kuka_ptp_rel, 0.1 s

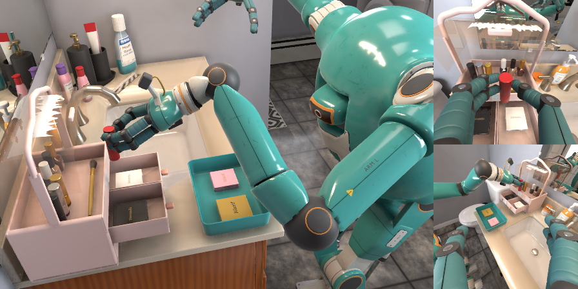R joints -5 101 64 135 123 -46 86, 371 -160 313, 49 73 -49, 85 -51 9, 126, tips 0 -75 146, 12 74 147, -12 74 147. L joints 77 41 -27 112 -163 87 -41, 664 124 218, 92 -6 -38, -7 -100 0, 17, tips 0 17 145, 12 -16 146, -12 -17 146. Torso joints 421. Camera 573 783 642, -14 -80 -59, -98 20 -5

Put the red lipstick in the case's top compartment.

R: PTP_REL {A1 0.06, A2 0.06, A3 0.06, A4 -0.06, A5 0.04, A6 -0.04, A7 0.02}
L: PTP_REL {A1 0.89, A2 0.74, A3 -1.07, A4 -1.40, A5 0.62, A6 -1.32, A7 0.68}
L: GRIP(1.8)
